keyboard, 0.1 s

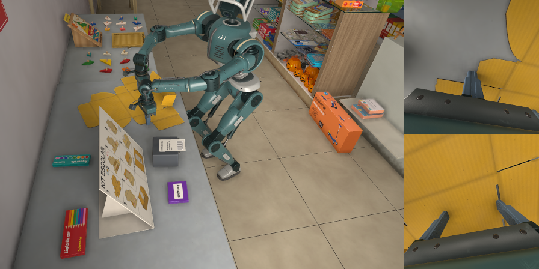R -279 957 1446, -1 100 0, -45 0 89, 109. L -212 960 1186, 0 100 0, -53 0 85, 0. Base. Camera 972, 4 65 76, 100 -7 0

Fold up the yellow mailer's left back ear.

L> r3 i3 j1
